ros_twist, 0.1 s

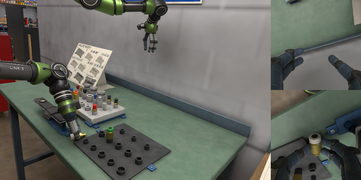R 363 -104 21, 25 13 -96, -23 97 7, 20, tips 0 -19 145, 12 20 147, -12 17 147. L 744 301 312, 0 0 -100, -17 99 0, 53, tips 0 36 146, 12 -34 147, -12 -34 147. Base. Camera 400 -798 440, 24 92 -32, 97 -23 9

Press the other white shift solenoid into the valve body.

right_twist: {linear: {x: 0.018, y: 0.011, z: -0.003}, angular: {x: 0.00, y: 0.00, z: 0.00}}
right_gripper: {position: 0.005}
right_thumb: {thumb_x: 0.000, thumb_y: 0.010, thumb_z: 0.006}
right_index: {index_x: 0.000, index_y: 0.000, index_z: 0.000}
right_middle: {middle_x: 0.000, middle_y: -0.010, middle_z: 0.006}
left_twist: {linear: {x: 0.000, y: 0.000, z: 0.000}, angular: {x: 0.00, y: 0.00, z: 0.00}}
left_gripper: {position: 0.054}
left_thumb: {thumb_x: 0.000, thumb_y: 0.000, thumb_z: 0.000}
left_index: {index_x: 0.000, index_y: 0.000, index_z: 0.000}
left_middle: {middle_x: 0.000, middle_y: 0.000, middle_z: 0.000}
cmd_vel: {linear: {x: 0.000, y: 0.000}, angular: {z: 0.00}}
